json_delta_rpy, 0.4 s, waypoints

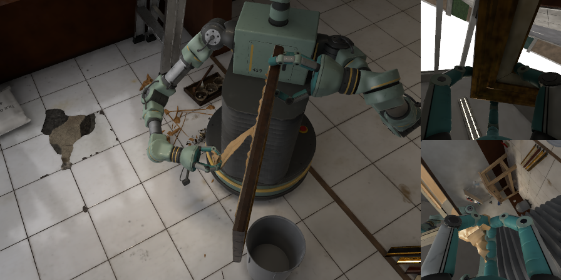R 442 -93 607, 0 100 1, -90 1 -44, 0, tips 0 -9 134, 5 3 134, -5 4 134. L 481 34 1126, -1 -100 1, 61 -1 -79, 76, tips 0 51 146, 33 -22 146, -43 -16 146. Camera 1131 64 1713, -57 -16 -81, -26 97 -1

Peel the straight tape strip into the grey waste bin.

{"right": {"position": {"x": 56.6, "y": -40.9, "z": 27.4}, "rotation": {"roll": 0.0, "pitch": -0.1, "yaw": -0.1}, "grip": 0.17, "thumb": {"thumb_x": 0.0, "thumb_y": 22.4, "thumb_z": -19.1}, "index": {"index_x": -27.2, "index_y": -15.3, "index_z": -32.0}, "middle": {"middle_x": 24.3, "middle_y": -15.5, "middle_z": -29.1}}, "left": {"position": {"x": -0.6, "y": -0.1, "z": 0.8}, "rotation": {"roll": 0.0, "pitch": -1.3, "yaw": 0.0}, "grip": 0.43, "thumb": {"thumb_x": 0.0, "thumb_y": -40.6, "thumb_z": -11.6}, "index": {"index_x": -39.4, "index_y": 26.6, "index_z": -22.8}, "middle": {"middle_x": 50.1, "middle_y": 19.5, "middle_z": -23.5}}}
